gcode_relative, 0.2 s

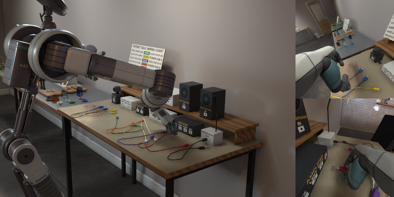R 714 -192 821, 36 -7 -93, -21 -98 0, 1, tips 25 42 134, 28 70 136, 9 56 79. L 572 512 1036, 25 0 -97, 0 -100 0, 20, tips 24 -30 134, 25 -87 135, 8 -54 93. Base. Camera -589 -1731 1571, 57 78 -26, 81 -59 0

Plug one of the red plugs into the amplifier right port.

T1 G91 G1 X9.9 Y-1.2 Z-0.4 A2.0 B1.9 C0.7 S0.0
